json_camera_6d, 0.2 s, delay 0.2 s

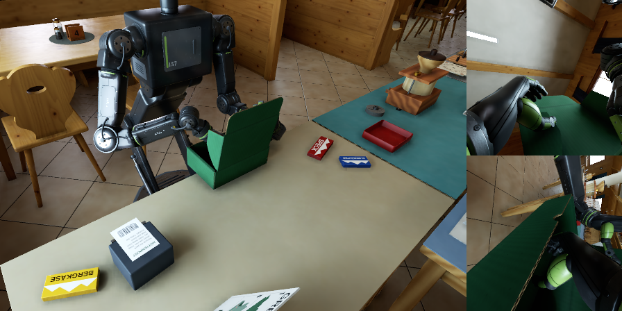R -28 28 1122, 27 95 18, 73 -32 61, 62, tips 15 8 124, 21 85 125, 4 86 125, -12 86 122, -27 88 109. L 81 -114 1020, -32 42 -85, 14 91 39, 51, tips 17 -15 125, 21 -80 126, 4 -80 125, -13 -81 122, -28 -83 109. Base. Camera 1517, 6 -79 -62
{"right": {"position": [-0.028, 0.028, 1.122], "rotation": [-0.635, 0.030, 0.772, 0.726, -0.320, 0.609], "gripper": 0.062, "thumb": [0.015, 0.008, 0.124], "index": [0.021, 0.085, 0.125], "middle": [0.004, 0.086, 0.125], "ring": [-0.012, 0.086, 0.122], "little": [-0.027, 0.088, 0.109]}, "left": {"position": [0.081, -0.114, 1.020], "rotation": [-0.937, -0.007, 0.350, 0.139, 0.910, 0.392], "gripper": 0.051, "thumb": [0.017, -0.015, 0.125], "index": [0.021, -0.080, 0.126], "middle": [0.004, -0.080, 0.125], "ring": [-0.013, -0.081, 0.122], "little": [-0.028, -0.083, 0.109]}, "base": [0.000, 0.000, 0.000]}

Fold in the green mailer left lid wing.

{"right": {"position": [-0.032, 0.038, 1.130], "rotation": [-0.655, 0.020, 0.755, 0.719, -0.292, 0.631], "gripper": 0.068, "thumb": [0.015, 0.008, 0.124], "index": [0.027, 0.096, 0.124], "middle": [0.004, 0.086, 0.125], "ring": [-0.012, 0.087, 0.122], "little": [-0.027, 0.088, 0.109]}, "left": {"position": [0.078, -0.130, 1.037], "rotation": [-0.945, -0.100, 0.312, 0.064, 0.877, 0.476], "gripper": 0.054, "thumb": [0.013, -0.012, 0.124], "index": [0.021, -0.080, 0.126], "middle": [0.004, -0.080, 0.125], "ring": [-0.013, -0.081, 0.122], "little": [-0.028, -0.083, 0.109]}, "base": [0.000, 0.000, 0.000]}
